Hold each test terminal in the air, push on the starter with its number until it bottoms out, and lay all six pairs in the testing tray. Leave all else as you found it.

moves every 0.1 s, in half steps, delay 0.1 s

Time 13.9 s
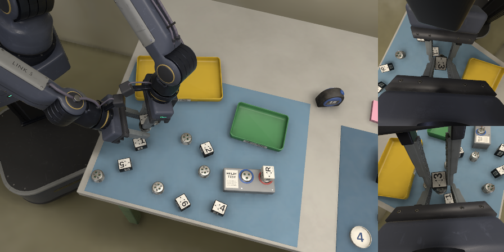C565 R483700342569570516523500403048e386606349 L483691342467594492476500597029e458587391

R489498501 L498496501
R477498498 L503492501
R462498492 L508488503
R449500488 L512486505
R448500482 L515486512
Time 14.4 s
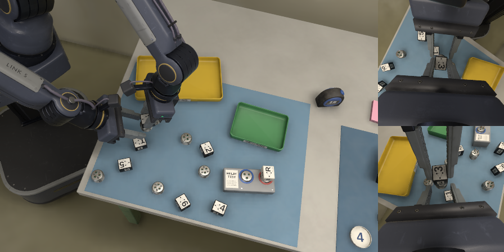C565 R478700341569570516523500403048e382602344 L484689342467594492476500597029e458587391

R455500469 L518490522500498500500
R470502450 L524496544500492500500
R485506431501498502500 L534502572500486500500
R495506428 L542504591500482500500
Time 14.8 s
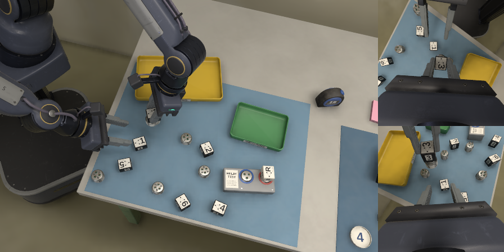C565 R470700332569570516523500403048e379601337 L489688348467594491472500596029e458587395

R497506437500498500500 L545508601500482500500
R498502456 L542508600500482500500
R497502472 L538510597500482500500
R497500486 L535516587502484499500e515512530
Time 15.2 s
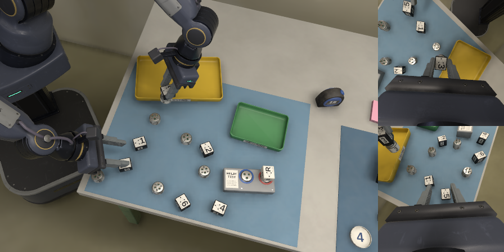C565 R471701321569571517524500403048e380604333 L498690369468594486460500592029e459587403

L532528576502488499500
L523540554500492500500
L511548530499494498500
R498498501 L503548514
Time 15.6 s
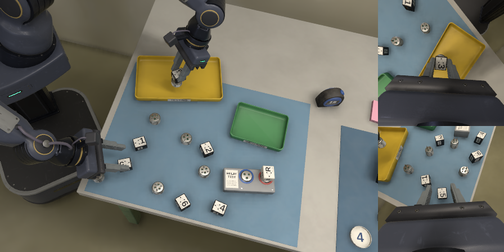C565 R471702319569571517524500403048e380604333 L504697383469594484452500588029e464591406

L498540505
L498530501
L497518499
L498508501500500500514
